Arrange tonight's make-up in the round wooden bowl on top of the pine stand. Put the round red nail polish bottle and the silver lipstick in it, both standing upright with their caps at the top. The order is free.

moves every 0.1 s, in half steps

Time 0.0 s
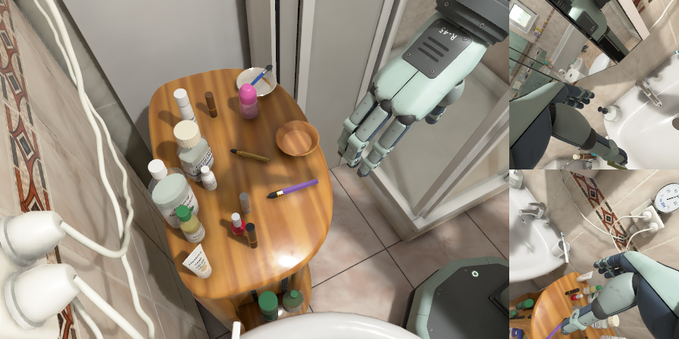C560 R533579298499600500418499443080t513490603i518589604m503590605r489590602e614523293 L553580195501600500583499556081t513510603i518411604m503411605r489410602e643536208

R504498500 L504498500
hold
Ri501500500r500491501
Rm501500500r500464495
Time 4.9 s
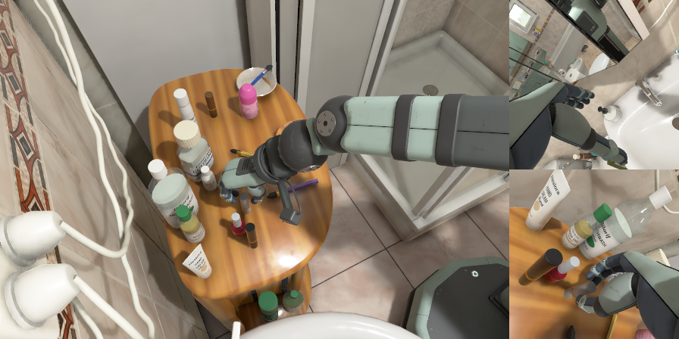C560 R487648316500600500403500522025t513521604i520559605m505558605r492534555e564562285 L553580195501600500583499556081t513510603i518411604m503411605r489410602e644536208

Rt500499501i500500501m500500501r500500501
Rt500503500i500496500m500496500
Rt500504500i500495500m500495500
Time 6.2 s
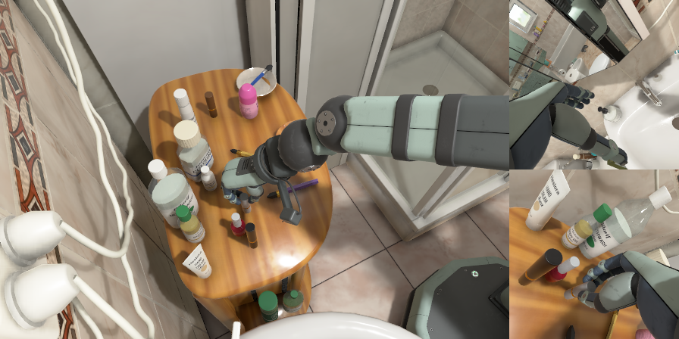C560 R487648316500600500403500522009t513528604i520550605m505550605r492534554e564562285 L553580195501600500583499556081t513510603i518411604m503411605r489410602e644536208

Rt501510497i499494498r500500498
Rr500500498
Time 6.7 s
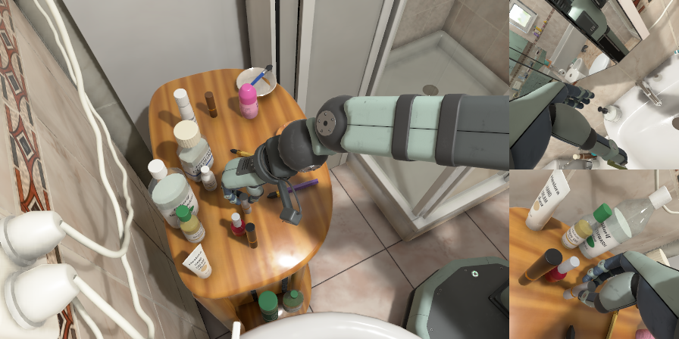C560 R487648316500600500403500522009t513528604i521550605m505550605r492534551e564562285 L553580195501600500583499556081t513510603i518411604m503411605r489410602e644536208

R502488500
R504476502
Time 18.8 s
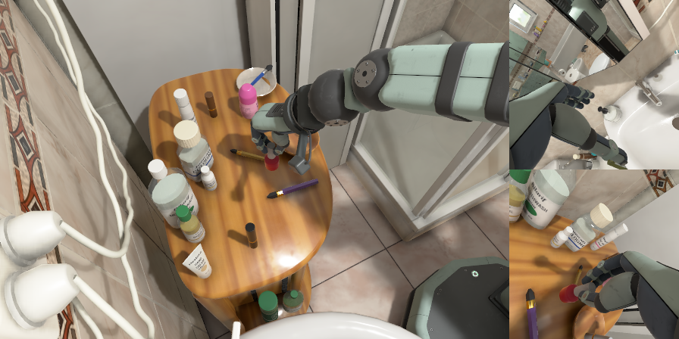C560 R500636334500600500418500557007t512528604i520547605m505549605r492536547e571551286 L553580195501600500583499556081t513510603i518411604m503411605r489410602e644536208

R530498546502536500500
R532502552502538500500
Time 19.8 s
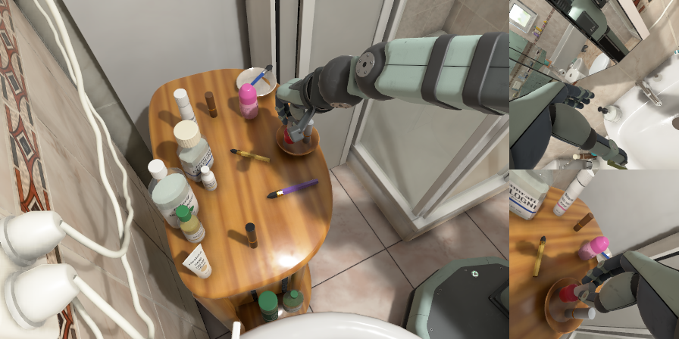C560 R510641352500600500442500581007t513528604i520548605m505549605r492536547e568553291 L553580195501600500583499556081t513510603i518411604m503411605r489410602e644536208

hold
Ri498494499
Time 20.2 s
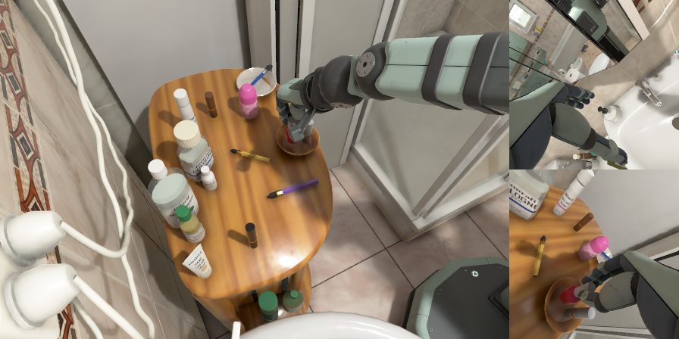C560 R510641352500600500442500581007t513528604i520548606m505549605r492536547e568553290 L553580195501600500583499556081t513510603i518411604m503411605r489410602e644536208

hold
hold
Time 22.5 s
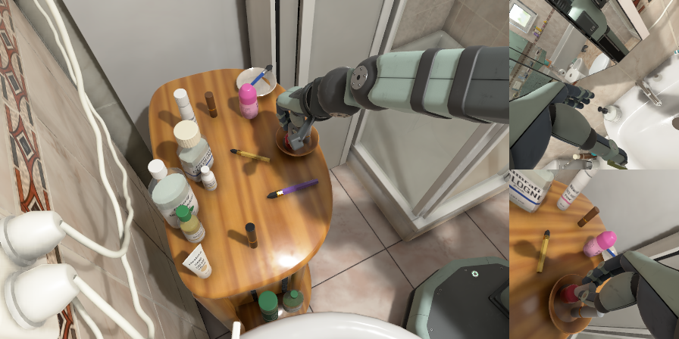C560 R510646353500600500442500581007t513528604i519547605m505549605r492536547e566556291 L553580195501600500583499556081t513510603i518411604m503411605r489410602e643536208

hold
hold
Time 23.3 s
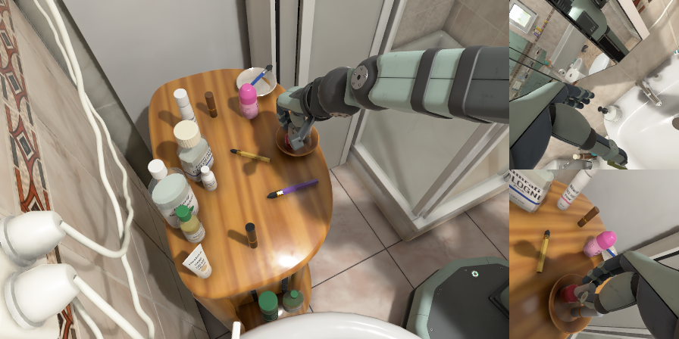C560 R510646352500600500442500581010t512526604i520549606m505550605r492536547e566556291 L553580195501600500583499556081t513510603i518411604m503411605r489410602e644536208

Rt500497500i500504500m500504500
Rt500493500i500509499m500508500r500499503
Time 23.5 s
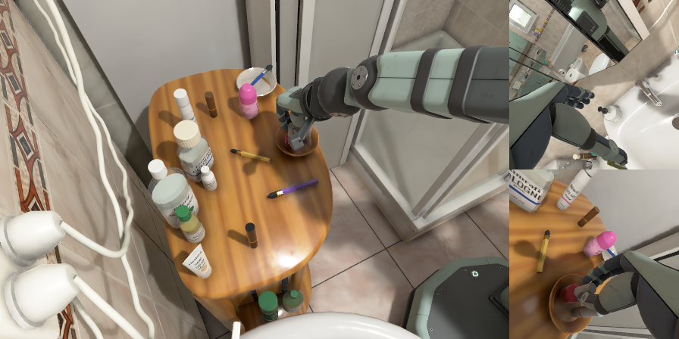C560 R510646352500600500442500581012t512526604i520550606m505551605r492536547e566556291 L553580195501600500583499556081t513510603i518411604m503411605r489410602e644536208

Rt500494500r500499504
Rt500497500i500505500m500504500r500499504
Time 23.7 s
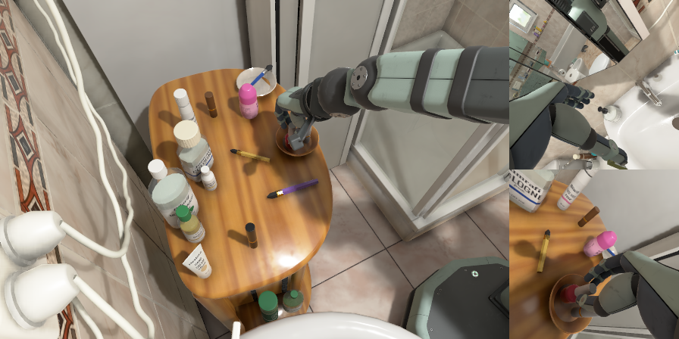C560 R510646352500600500442500581019t512522604i520554605m505555605r492535548e566556291 L553580195501600500583499556081t513510603i518411604m503411605r489410602e644536208

R504494500r500499505
R502486500t500499500i500502500m500502500r500499504
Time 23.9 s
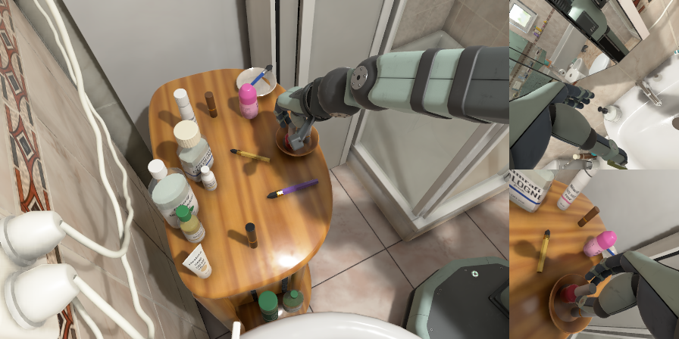C560 R510646352500600500442500581024t512520604i520558605m505557605r492535551e566556291 L553580195501600500583499556081t513510603i518411604m503411605r489410602e644536208

R502476500r500499504
R502460500
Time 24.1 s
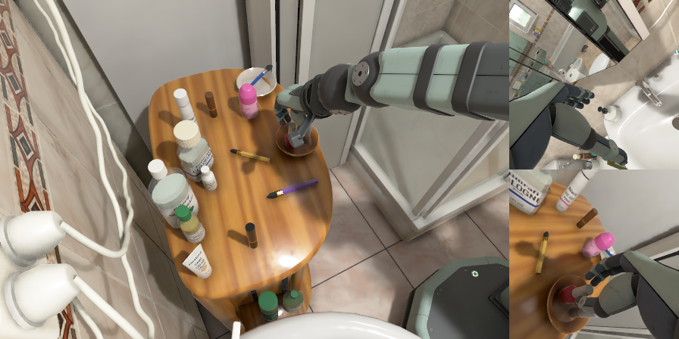C560 R510644352500600500442500581026t512520604i520559605m505559605r492534554e567555291 L553580195501600500583499556081t513510603i518411604m503411605r489410602e644536208

R504444498t500498500i500502500m500502500
R506424496t500495500i500505500m500505500
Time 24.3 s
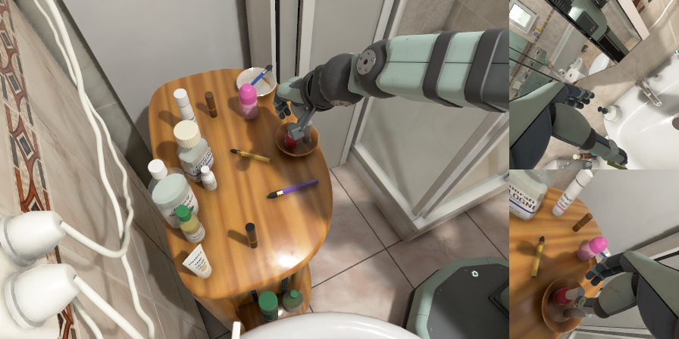C560 R510640353500600500442500581027t512520604i519559605m505559605r492534555e569552291 L553580195501600500583499556081t513510603i518411604m503411605r489410602e644536208

R512412495t500492500i500508500m500508500
R519408493t500489500i500510500m500510500
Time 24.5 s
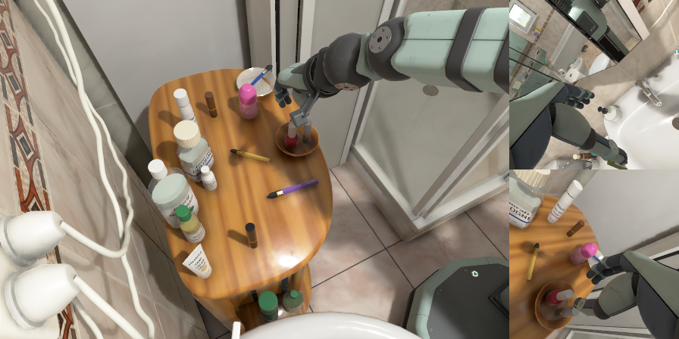C560 R511629352500600500442500581035t512516604i520563605m505563605r492534555e573547290 L553580195501600500583499556081t513510603i518411604m503411605r489410602e644536208

R529410490t500488500i500511500m500511500
R541424483t500490500i500509500m500509500
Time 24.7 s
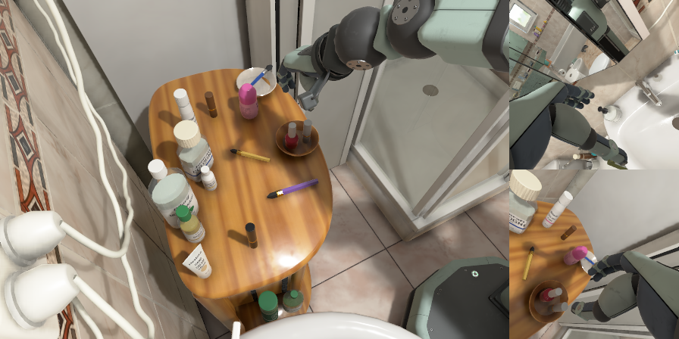C560 R514619351500600500442500581048t512509604i520570605m505570605r492534555e579542288 L553580195501600500583499556081t513510603i518411604m503411605r489410602e644536208

R551444478
R551468478
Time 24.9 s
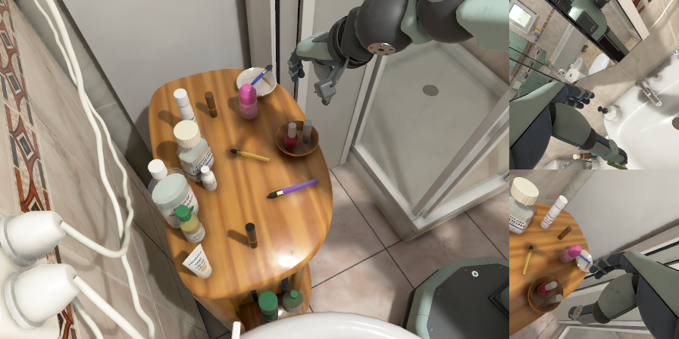C560 R519613349500600500442500581058t512504604i520575605m505575605r492534555e585538285 L553580195501600500583499556081t513510603i518411604m503411605r489410602e644536208

R545484483
R533494487e516496479
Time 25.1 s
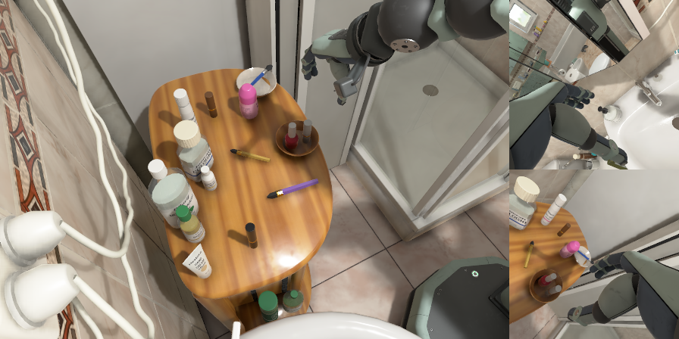C560 R524611347500600500442500581059t512503604i520575605m505575605r492534555e589536282 L553580195501600500583499556081t513510603i518411604m503411605r489410602e643536208

R521498490
R512500495
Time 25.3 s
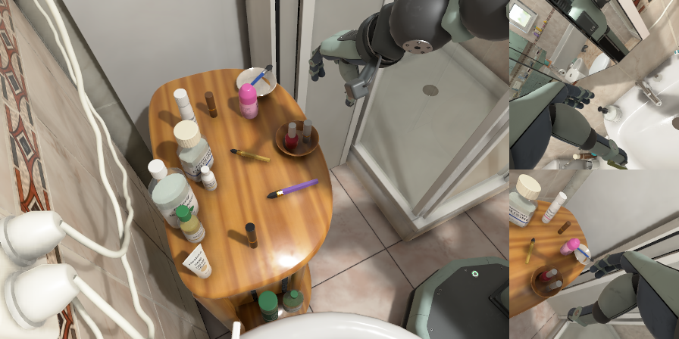C560 R526611346500600500442500581060t512503604i520575605m505575605r492534555e590536280 L553580195501600500583499556081t513510603i518411604m503411605r489410602e643536208

hold
hold
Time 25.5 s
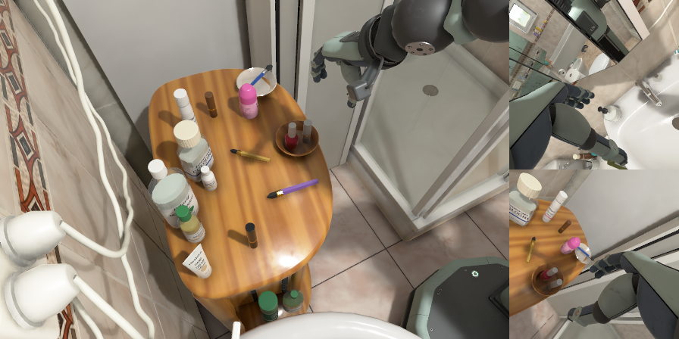C560 R526611346500600500442500581060t512503604i520575605m505575605r492534555e590536280 L553580195501600500583499556081t513510603i518411604m503411605r489410602e643536208

hold
hold
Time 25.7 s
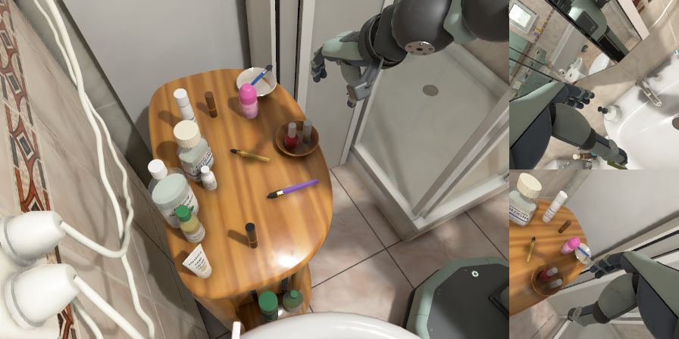C560 R526611346500600500442500581060t512503604i520575605m505575605r492534555e590536280 L553580195501600500583499556081t513510603i518411604m503411605r489410602e643536208

hold
hold
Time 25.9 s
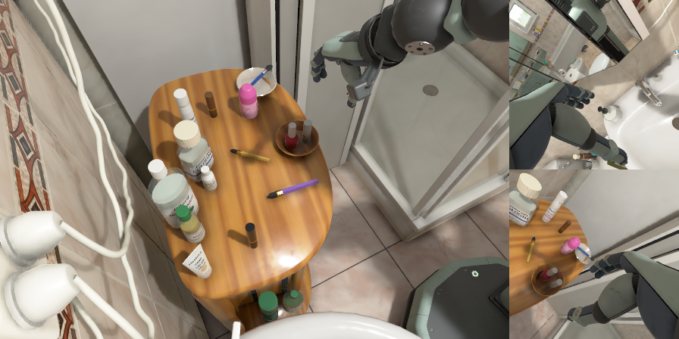C560 R526611346500600500442500581060t512503604i520575605m505575605r492534555e590536280 L553580195501600500583499556081t513510603i518411604m503411605r489410602e643536208

hold
hold
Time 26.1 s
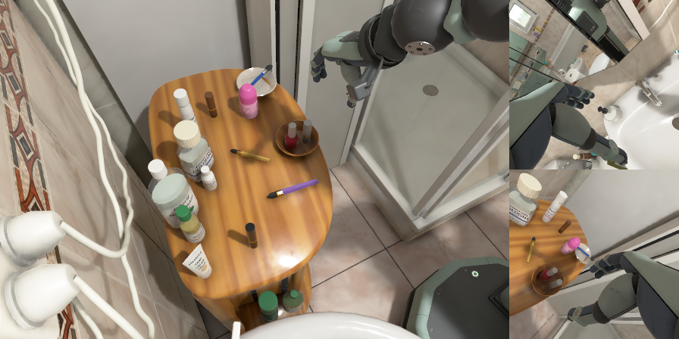C560 R526611346500600500442500581060t512503604i520575605m505575605r492534555e590536280 L553580195501600500583499556081t513510603i518411604m503411605r489410602e643536208

done
